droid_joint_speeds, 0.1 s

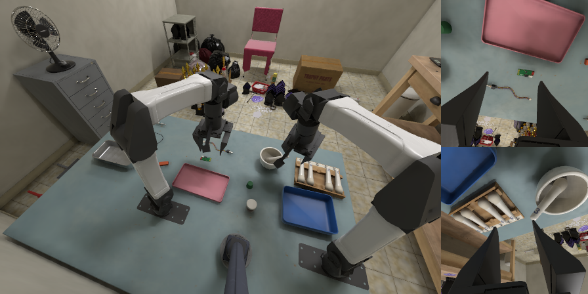R joints 36 10 86 78 109 57, 331 -132 147, 27 -21 -94, 39 92 -10, 52. L joints 26 4 93 84 90 28, 268 174 155, -2 1 -100, -4 100 1, 75. Camera -87 23 641, 61 19 -77, 30 -95 0

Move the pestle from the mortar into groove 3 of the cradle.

[0.26, 0.05, 0.04, -0.13, 0.35, 0.83, 0.37, 0.00, 0.00, 0.00, -0.01, 0.00, -0.05, 0.00]
